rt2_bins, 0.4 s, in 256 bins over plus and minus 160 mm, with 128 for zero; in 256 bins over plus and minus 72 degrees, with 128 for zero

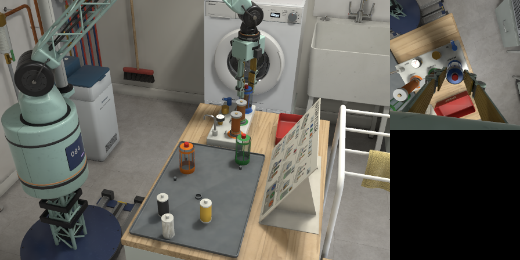R 762 426 146, 0 0 -100, 49 87 0, 56. Base. Camera 1035 -1215 1035, -25 79 -55, 96 29 -2

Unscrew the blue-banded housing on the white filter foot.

0 128 128 128 128 128 183 185 128 128 128
